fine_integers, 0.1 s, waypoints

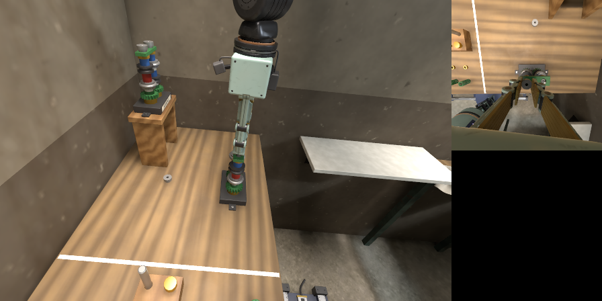R 689 194 227, 0 0 -100, 80 -61 0, 27. Base. Camera 301 462 566, 68 -39 -62, -44 -89 8
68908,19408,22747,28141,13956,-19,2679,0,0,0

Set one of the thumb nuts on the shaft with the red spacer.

68900,19434,21672,28159,13926,88,1561,-2,11,2
